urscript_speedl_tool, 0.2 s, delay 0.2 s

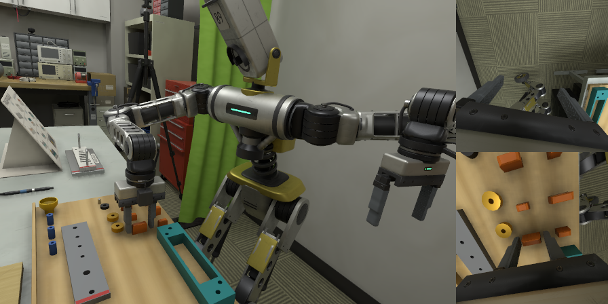R -183 404 593, 0 100 0, 83 0 56, 46. L 354 235 453, 0 100 0, -95 0 -32, 110. Base. Camera 441, 3 30 95, 99 -11 0

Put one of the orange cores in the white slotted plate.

speedl(in_tool([0.000, 0.000, -0.045, 0.00, 0.00, 0.00]), a=5) # right
rq_move(200) # right
speedl(in_tool([0.000, 0.000, 0.000, 0.00, 0.00, 0.00]), a=5) # left
rq_move(0) # left
set_base([0.000, 0.000, 0.00])
